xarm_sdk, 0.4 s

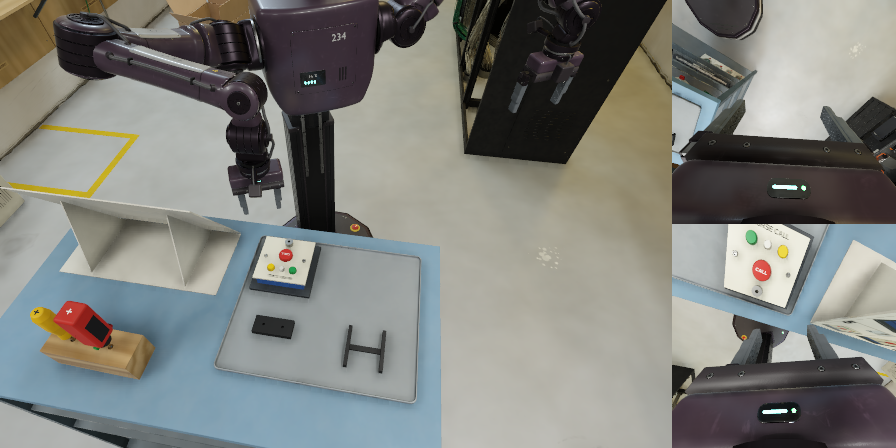R 370 -231 161, -5 -2 -100, -4 -100 3, 66. L 365 464 293, 0 0 -100, 0 100 0, 110. Base. Camera 992 -242 822, -60 19 -78, 30 95 -1
right.set_servo_cartesian([370.3, -231.5, 160.9, 178.5, 2.5, -2.4])
right.set_gripper_position(507)
left.set_servo_cartesian([364.8, 463.8, 292.8, -179.9, -0.2, -180.0])
left.set_gripper_position(850)
base.move(0.0, 0.0, 0.0)

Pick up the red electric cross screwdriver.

right.set_servo_cartesian([414.6, -234.0, 251.9, 178.5, 7.5, -40.3])
left.set_servo_cartesian([365.4, 464.6, 292.2, -179.9, -0.1, -180.0])
base.move(0.2, -0.1, 0.0)
